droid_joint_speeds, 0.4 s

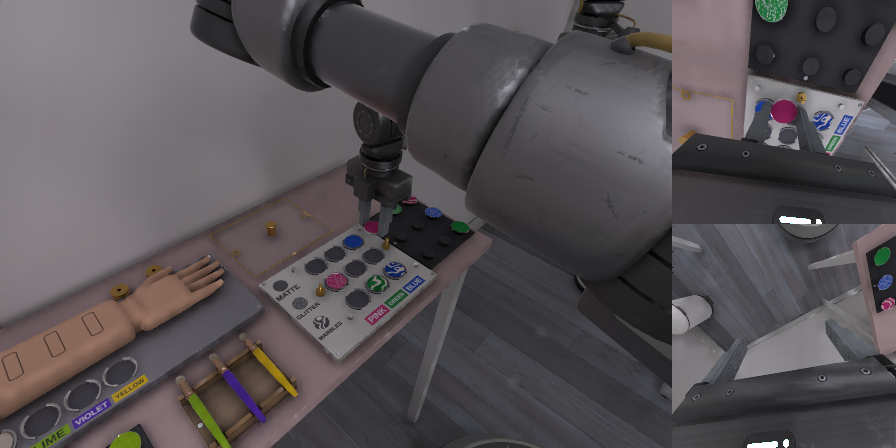R joints 120 36 -117 109 -75 20 159, 506 -278 229, 0 0 -100, 0 100 0, 110. L joints 99 22 -117 106 -64 1 -80, 491 168 63, 0 -1 -100, -96 -29 0, 35. Torso joints 720. Base. Camera 20 497 521, 69 -37 -63, -45 -89 2

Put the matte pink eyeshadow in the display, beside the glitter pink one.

[0.00, 0.00, 0.00, 0.00, 0.00, 0.00, 0.00, 0.00, 0.07, 0.54, -0.18, 0.13, 0.07, -0.06, -0.44, 0.70, -0.001, 0.000, 0.000, 0.000]
